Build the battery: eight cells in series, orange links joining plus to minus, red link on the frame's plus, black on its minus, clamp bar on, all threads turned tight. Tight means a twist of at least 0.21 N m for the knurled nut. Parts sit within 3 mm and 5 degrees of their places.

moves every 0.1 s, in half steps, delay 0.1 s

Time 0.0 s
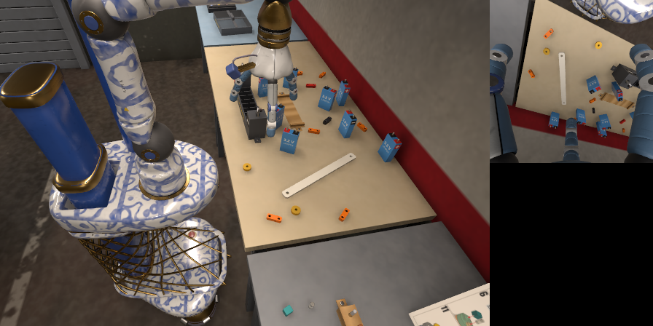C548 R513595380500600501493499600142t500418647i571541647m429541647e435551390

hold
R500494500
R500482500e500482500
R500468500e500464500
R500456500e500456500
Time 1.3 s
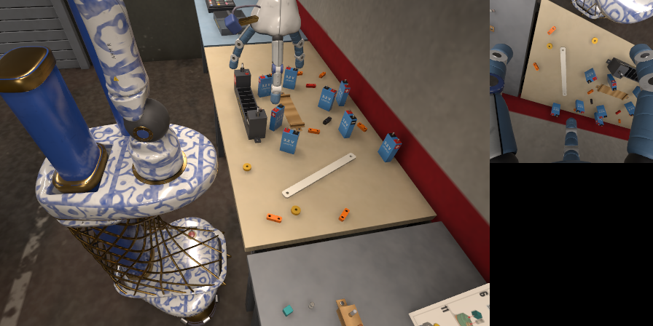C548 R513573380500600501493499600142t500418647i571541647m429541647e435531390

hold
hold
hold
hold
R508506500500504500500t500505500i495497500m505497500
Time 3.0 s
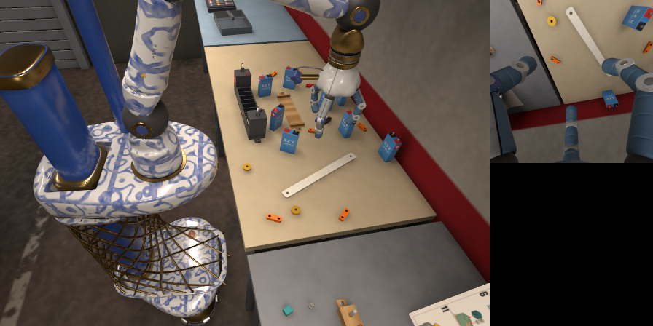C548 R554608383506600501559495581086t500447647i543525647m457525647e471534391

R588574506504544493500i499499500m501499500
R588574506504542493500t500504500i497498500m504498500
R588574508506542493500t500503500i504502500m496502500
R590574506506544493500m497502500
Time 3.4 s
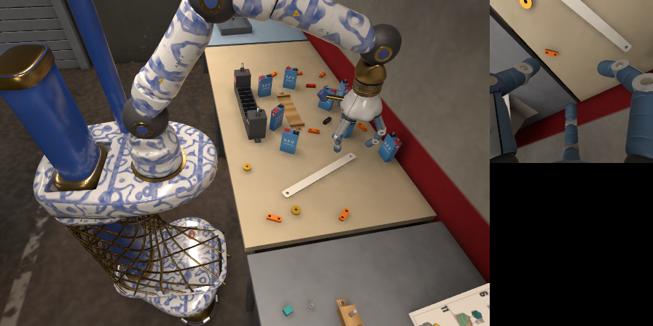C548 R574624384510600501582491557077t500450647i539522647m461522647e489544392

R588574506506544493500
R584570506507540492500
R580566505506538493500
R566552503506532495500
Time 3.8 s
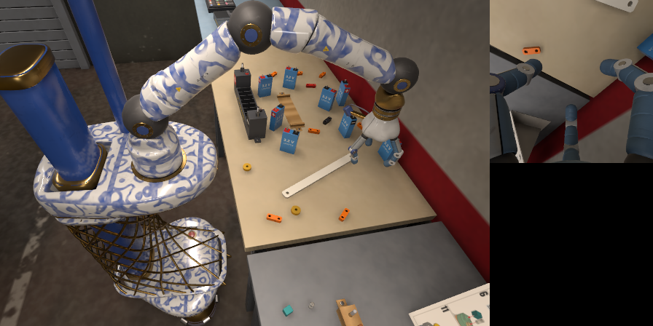C548 R593640385514599501595487528079t500452647i541524646m459524647e506560394

R551542503504526495500
R535528502504518495500
R520516502503510497500
R510506501501504498500
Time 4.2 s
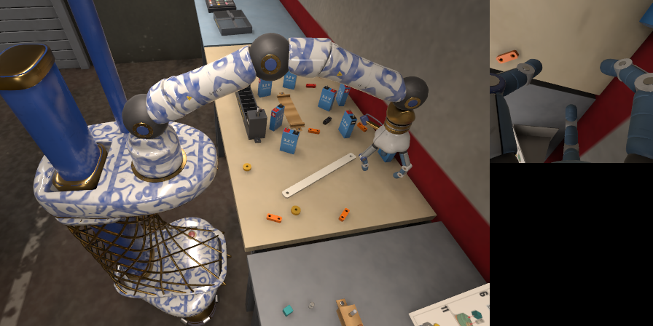C548 R605650386516599501598484508080t500452647i541524646m458524647e515574394

hold
hold
R500498500501500498500
hold
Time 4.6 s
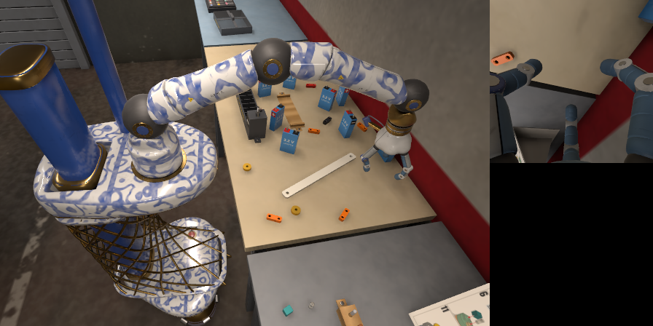C548 R606651386517599501598483506080t500452647i541524646m458524647e516575394

hold
hold
B505503503
B513509509
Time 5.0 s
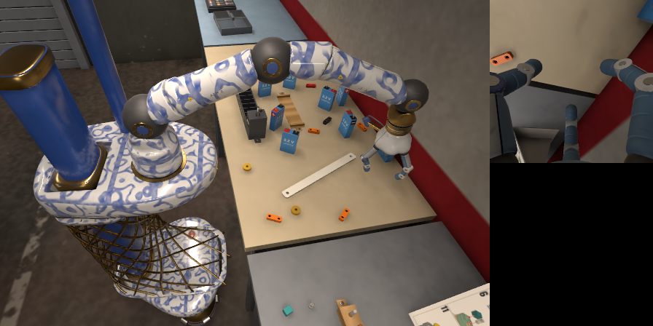C548 R606651386517598502598483506080t500452647i541524646m458524647e516575394

B522516515
B529521520
B532524522
B532524522
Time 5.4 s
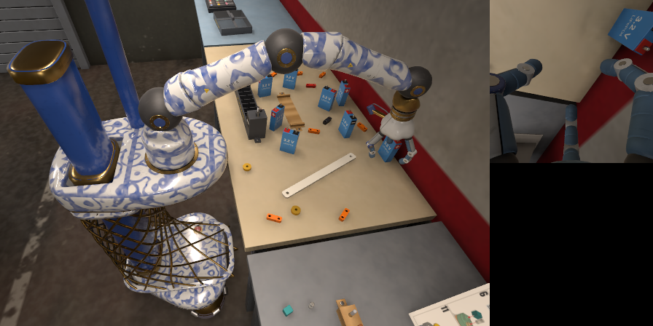C548 R616651404517598502598483511080t500452647i541524646m458524647e524575404

B531523521
B526519518
B519513513
B510506507
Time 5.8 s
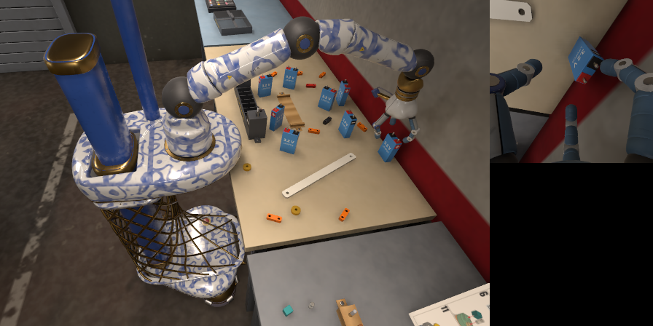C548 R627651425517599503597483517080t500452647i541524646m458524647e535575421

hold
hold
hold
hold
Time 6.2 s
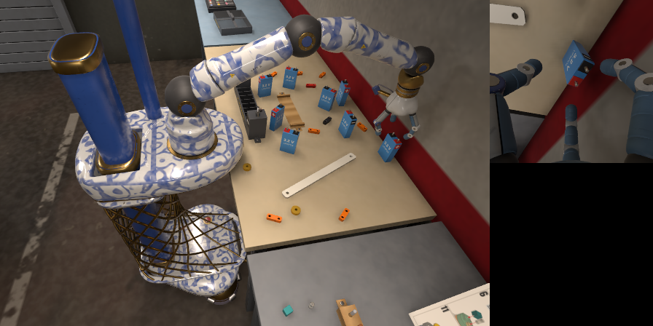C548 R628651427517598503597483518080t500452647i541524646m458524647e537575424

R502508501
R502520499
R507536498
R509548497
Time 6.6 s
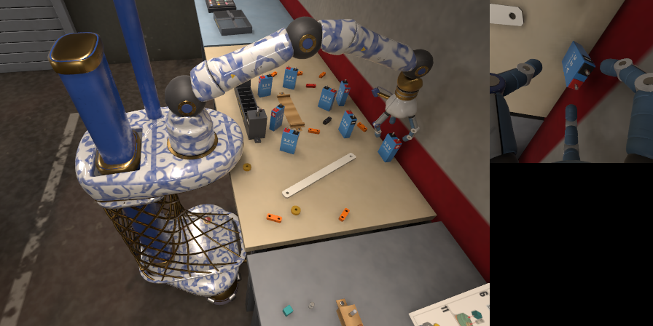C548 R628654427517598503597483518080t500452647i541524646m458524647e538576424

R507546498498500499500
R502536501t500503500i498499500m502499500
R500526500500500500500t500508500i493496500m507496500
R500518500t500512500i490494500m510494500
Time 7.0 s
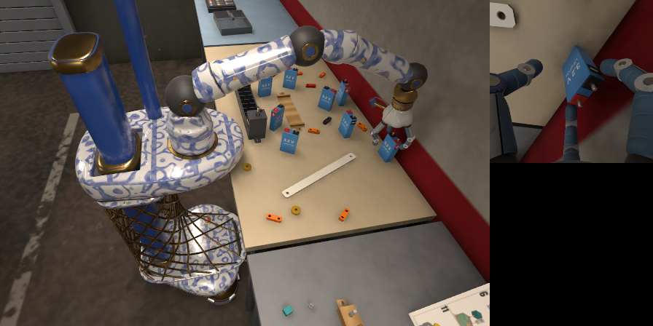C548 R629663427517599503597483518077t500454647i541523646m459523647e540581424

R500508500t500512500i490494500m510494500
Rt500502500i498499500m503499500
Rt500502499i495498499m506497499
Rt500502499i492497498m509496498
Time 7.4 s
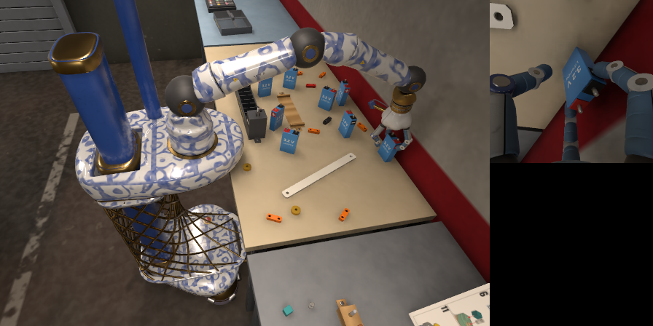C548 R629665427517599503597483518061t500464647i534519647m465519647e540582424

Rt500504499
Rt500505499i490495498m511495498
Ri490496498
hold
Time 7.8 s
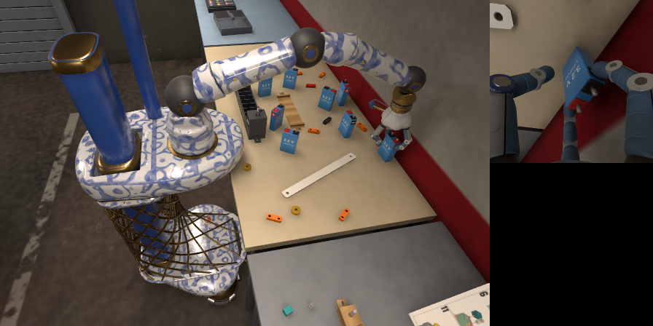C548 R629665427517599503597483518055t500469645i534516646m466516647e540582424

Rm510498498
hold
hold
R498488501
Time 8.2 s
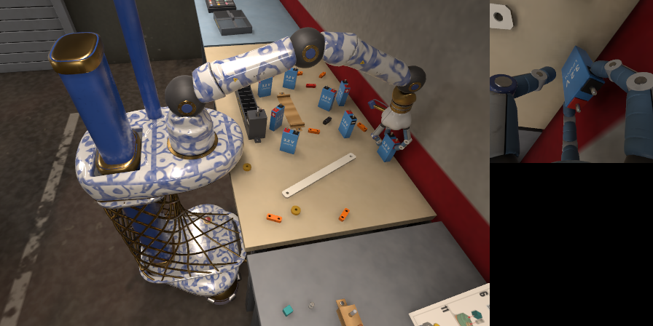C548 R629665427517599503597483518053t500470645i534516646m467516647e540582424

R491472503500504500500
R469454512500512500500
R446442521500520500500
R422438531500528500500
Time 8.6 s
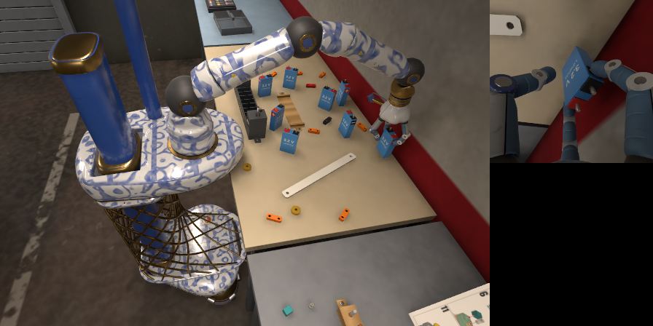C548 R625658429517599502598483511053t500470645i534515646m466516647e537576426

R406444536499534502500
R397448538499540502500
R395454537498540501500
R392456539498542501500
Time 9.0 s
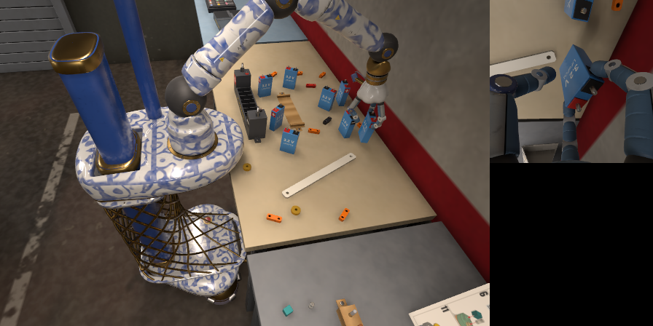C548 R604646436517598497597482485053t500470645i534515646m466515647e521555434

R392460540499542502500
R392460539499542502500
R392460539499542502500
R392460540499542502500
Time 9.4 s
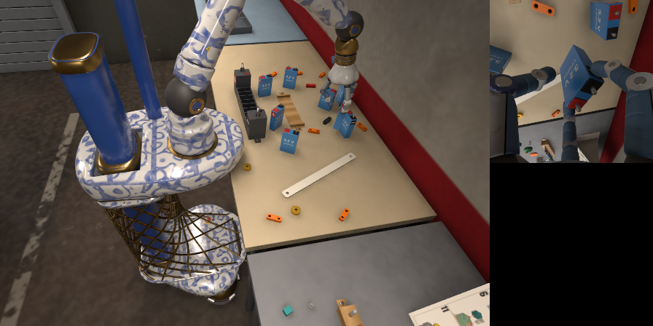C548 R581638445516598492587482455053t500470645i534515646m466515647e501542439

R392460540499542502500
R392462539498542501500
R392464539498542501500
R392468540499542502500
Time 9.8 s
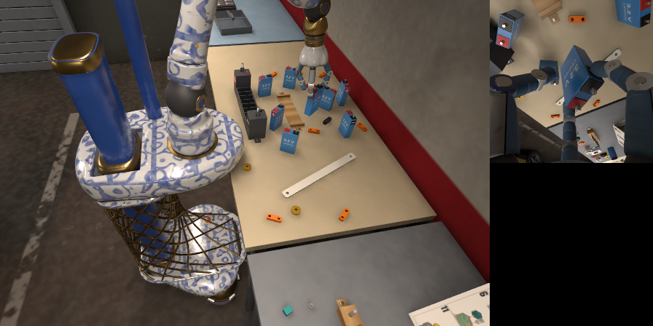C548 R557630454513598488569482430053t500470645i534515646m466515647e482534436

R390472540499544502500
R388476539499544502500
R388484539499542502500
R397498536500540500500
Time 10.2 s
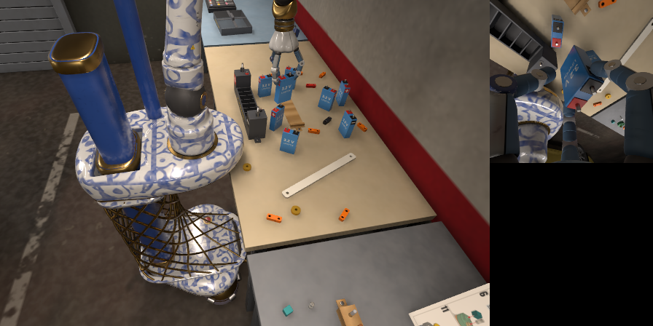C548 R532625462508598485543483411053t500470645i534515646m466515647e472530426

R409512533500536500500
R432528525499528502500
R456538516499518502500
R476536510499510502500
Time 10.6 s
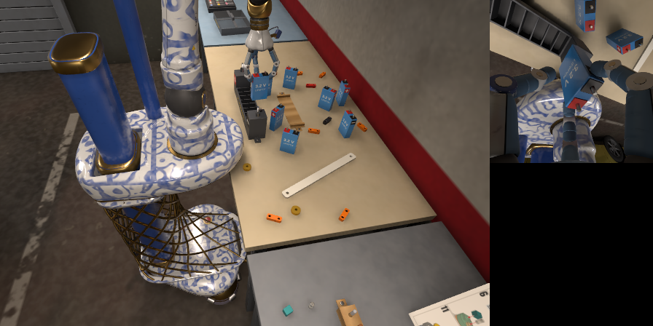C548 R515630468504598483521482404053t500470645i534515646m466515647e468529423

R491524503
R498512499
hold
R500498500
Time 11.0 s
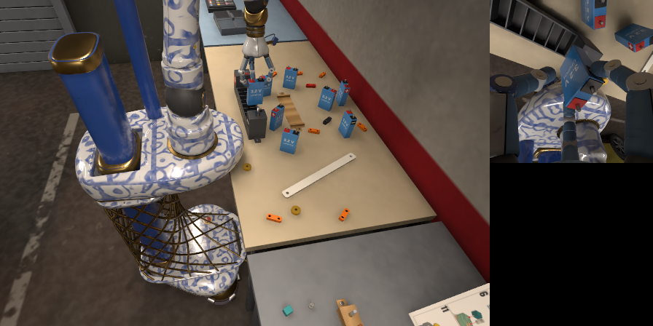C548 R513635469503598482518482403053t500470645i534515646m466515647e469529426

hold
hold
hold
hold
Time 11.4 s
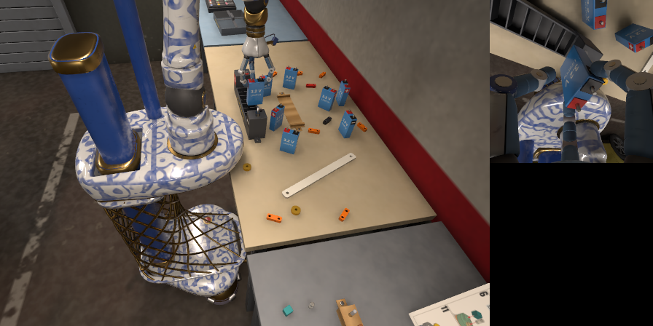C548 R513634469503598482518482403053t500470645i534515646m466515647e469529426

hold
hold
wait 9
R501508502500502500500
R501522504500504500500
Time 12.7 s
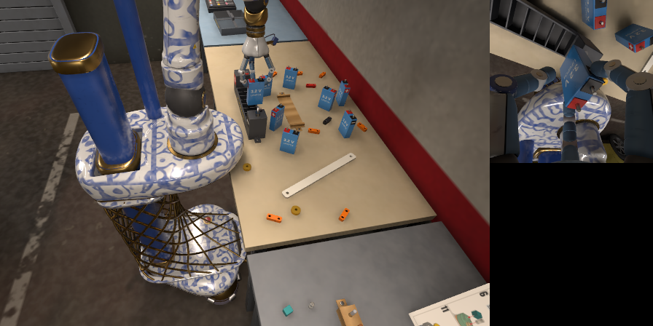C548 R513635469503598483518482403053t500470645i534515646m466515647e469529426

R501536504500504500500
R501546502
R500556500
R500558500e503512547
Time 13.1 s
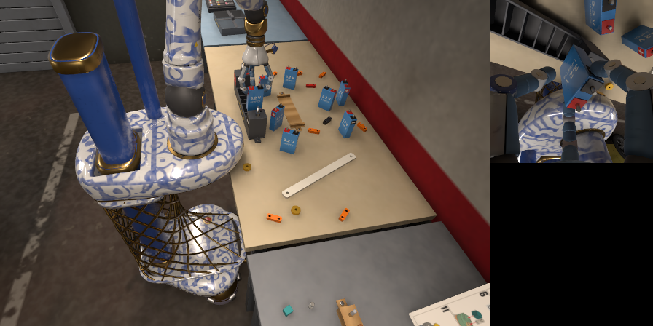C548 R513644470503598482516482403053t500470645i534515646m466515647e470531432

R498544499
R498526499
R501510498
hold
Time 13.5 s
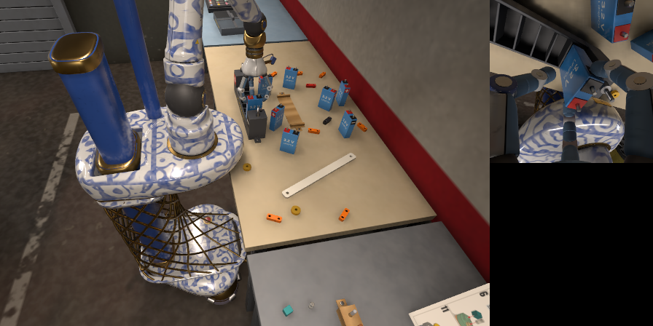C548 R513653470503598482516482403053t500470645i534515646m466515647e471533440

hold
hold
hold
hold
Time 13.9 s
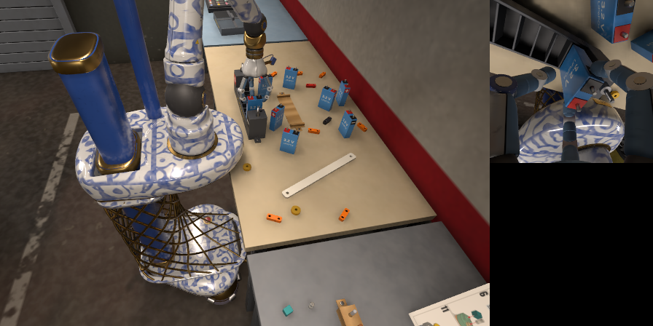C548 R513653470503598483516482403053t500470645i534515646m466515647e471533440

hold
hold
hold
hold
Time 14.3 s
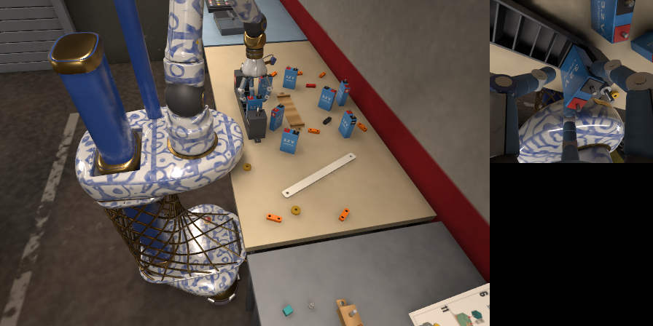C548 R513653470503598483516482403053t500470645i534515646m466515647e471533440

hold
hold
hold
hold
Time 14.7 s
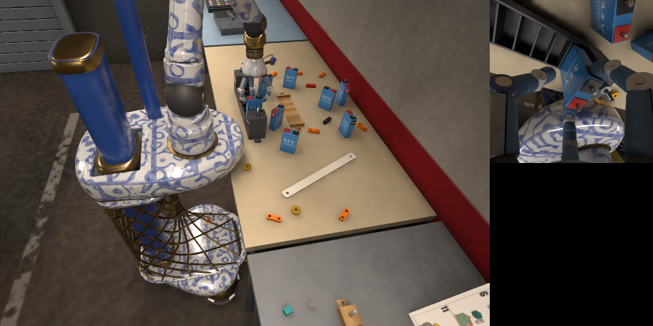C548 R513653470503598483516482403053t500470645i534515646m466515647e471533440

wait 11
R500500500500502500500
R501500498500504500500
R502504499
R500508500
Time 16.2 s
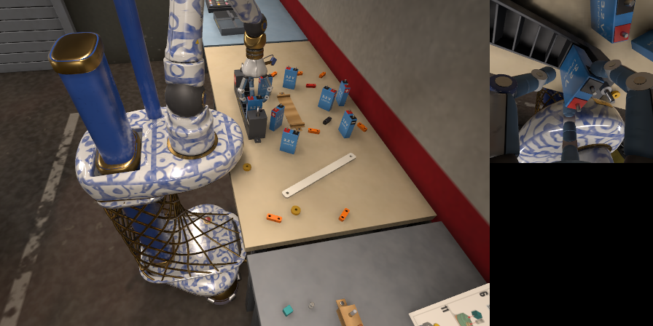C548 R513653470503598483514482403053t500470645i534515646m466515647e471533441

R499514502
R500520500
R500528500
R498530501
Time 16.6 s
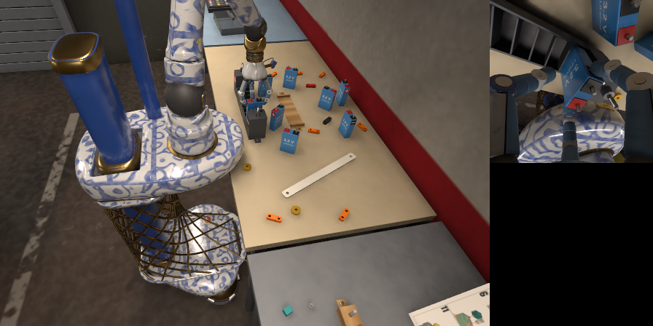C548 R513657470503598482514482403053t500470645i534515646m466515647e472535444

R498526501
R500518500
R501508498
hold
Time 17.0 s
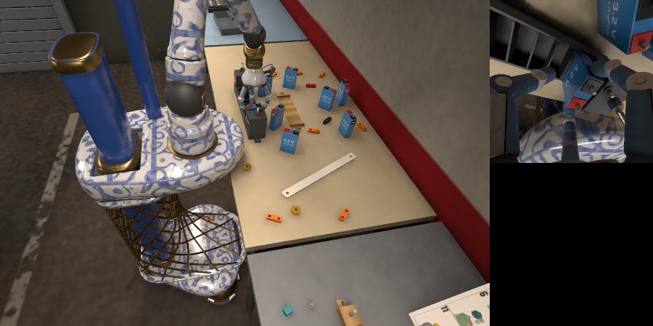C548 R513662470503598482514482403053t500470645i534515646m466515647e473537449

hold
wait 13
R500500500i490498498
R500502500t500497501i494500499m506500499
Rt500490501i501504500m499504500
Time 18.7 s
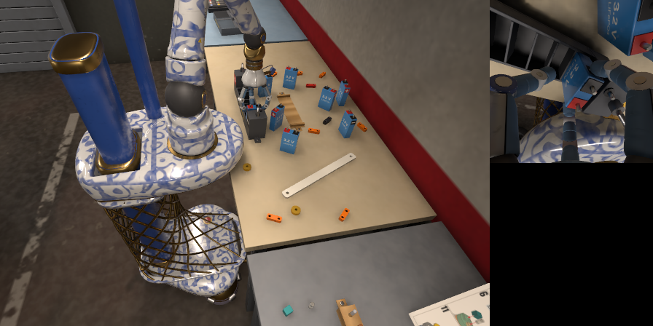C548 R513663470503598483514482403053t500470645i534514646m466515647e474537449

Rt500485501i506507500m494507500
Rt500487501i506508500m493507500
R500498500i505507500m494505500
R500488500i502503500m497502500
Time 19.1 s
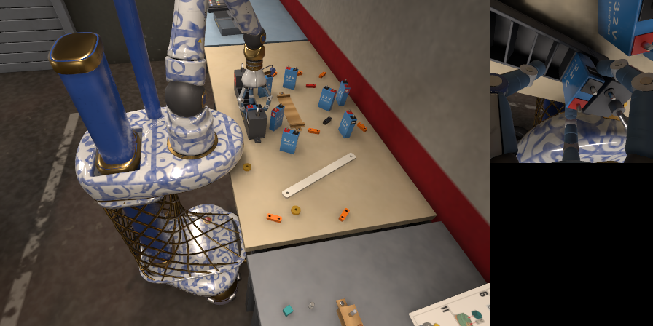C548 R513663470503598482514482403074t500455647i539522646m461522647e474537449

R500472500t500498500i502501500m498502500
R501448498m499501500
R506432500500496500500
R521430498499488502500
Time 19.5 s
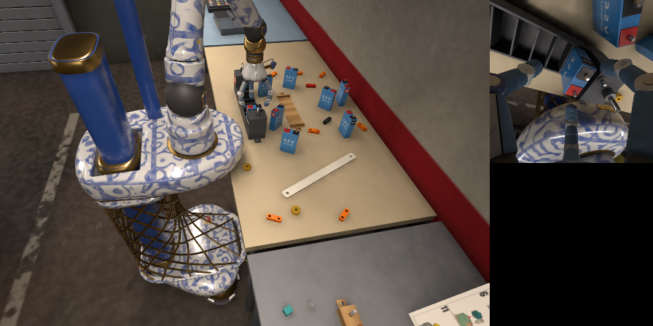C548 R513655470503598483514483403079t500452647i541523646m459524647e472535444

R539438495501478504500
R565454492502466507500
R587468489502454507500
R605484486503446509500
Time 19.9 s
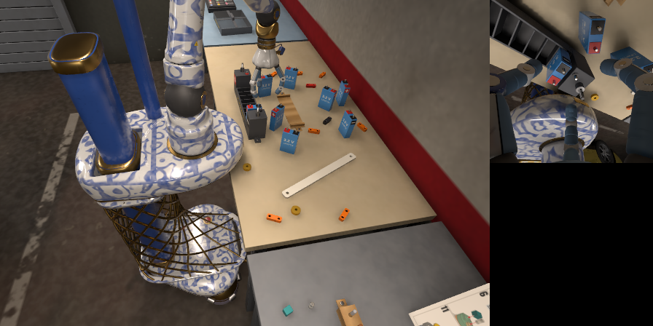C548 R524643469502599485535485408079t500452647i541523646m459524647e473532436

R613496484503440509500
R615508485506438508500
R615514485507436506500
R616516483507436504500
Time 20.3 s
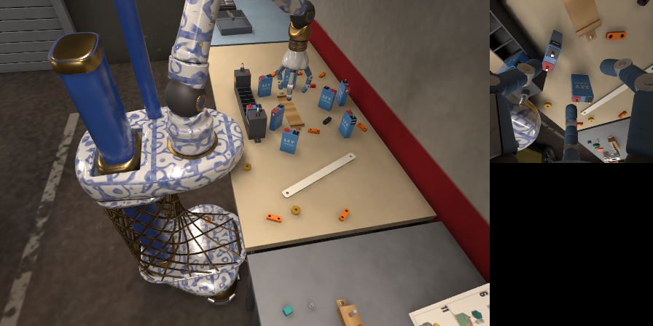C548 R549642465501599490573493432079t500452647i541523646m459524647e484536441

R615520485507438504500
R616522483505438504500
R616522483508436502500
R609520485508440502500
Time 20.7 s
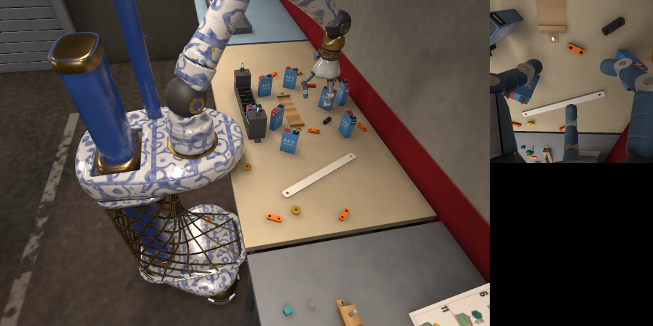C548 R575647462500600494597499474079t500452647i541523646m459524647e503545444

R600518486506446500500
R584516490506456500500
R564510490504466499500
R542506494503476497500
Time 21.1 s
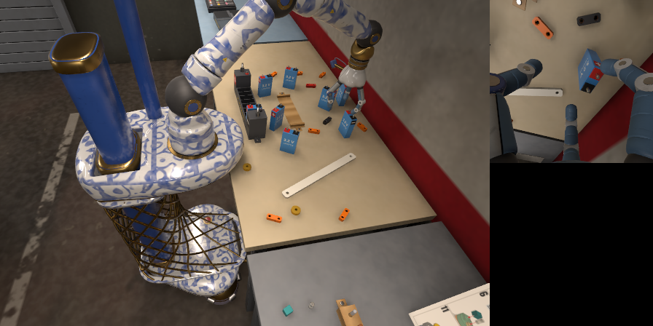C548 R595650458499600498599501511079t500452647i541523646m459524647e521558441

R526504497502484499500
R511502499
hold
R500500500501500498500
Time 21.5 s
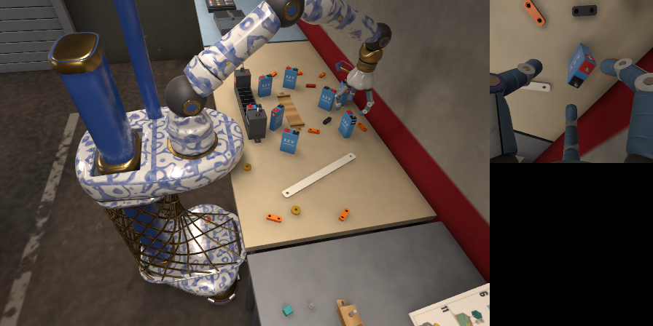C548 R600651458499600500598501521079t500452647i541523646m459524647e525563439

hold
hold
R500508500
R498518499
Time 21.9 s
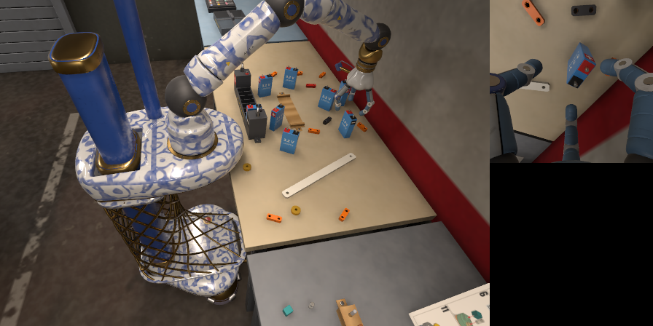C548 R600651458500600500598500522079t500452647i541523646m459524647e525563439

R498532501
R498542501
R498540499
R498532499t500503500i497499500m502499500
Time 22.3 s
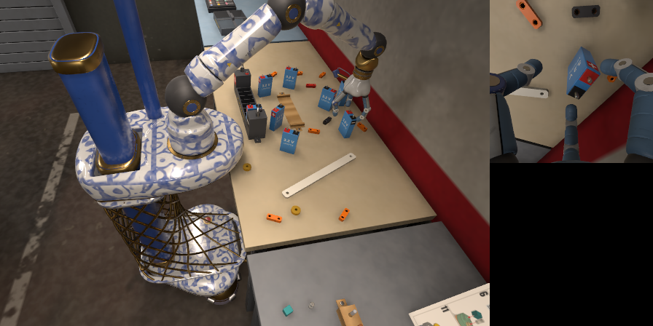C548 R600659458500600500598500521079t500452647i541523646m459524647e527565440

R498524499t500509500i493496500m507496500
R500514500t500512500i489494500m510494500
R500506500t500512500i490494500m511494500
Rt500501500i499500500m502499500
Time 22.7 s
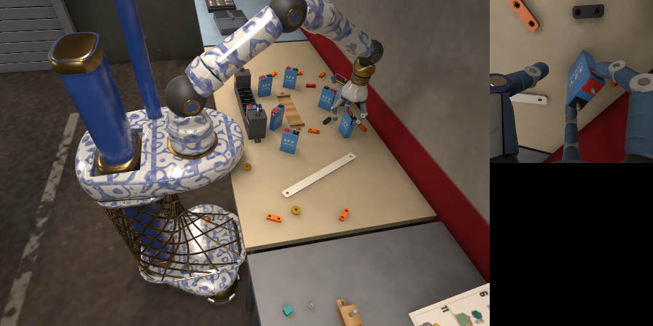C548 R600663458500600500598500521062t500462647i534519647m465520647e528567440

Rt500500499i496499499m505498499
Rt500501498i493497498m507497498
Ri493497498
Rt500506499i490495498m510495498
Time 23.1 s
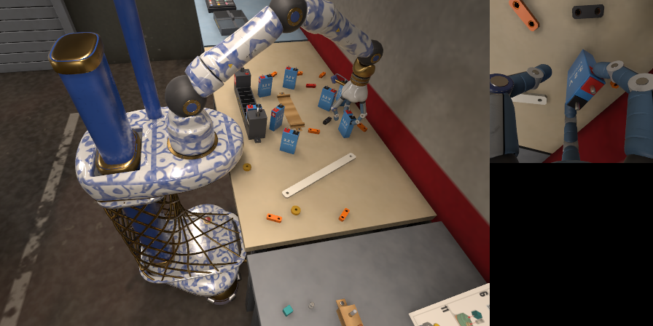C548 R599664458500600500598500521059t500465646i534518646m466518647e528567440

Ri490496498m510496498
hold
hold
hold
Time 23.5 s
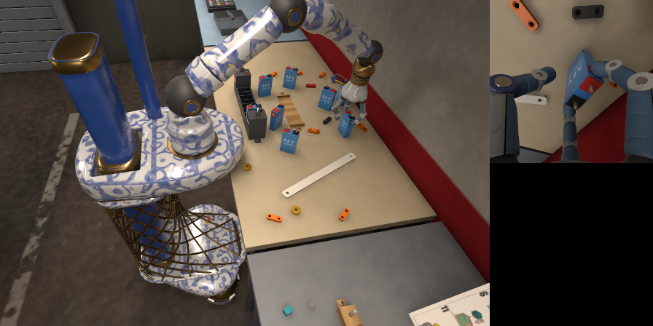C548 R599664458500600500598500522054t500470645i534516646m466516646e528567440

hold
R498488499
R494474500500502500500
R477456506500512500500
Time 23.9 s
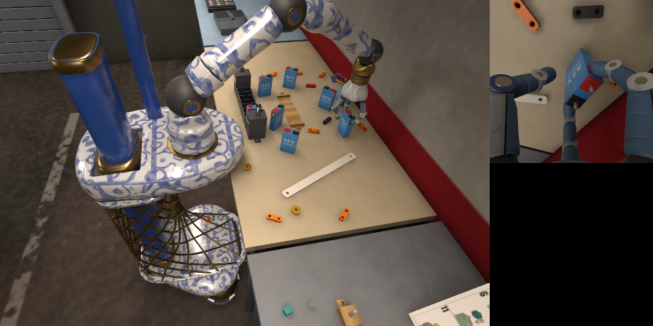C548 R599662458500600500598500521053t500470645i534516646m466516646e528566440

R457444510500522500500
R433436515500534500500
R415438518499544502500e423432514
R404442521499550502500
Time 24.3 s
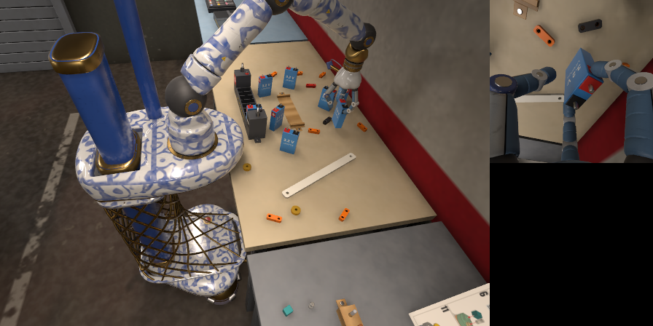C548 R588650460500600500600500501053t500470645i534516646m466516646e519556441

R399448524499552502500
R397454523499554502500
R395456523499554502500
R395458523499554502500
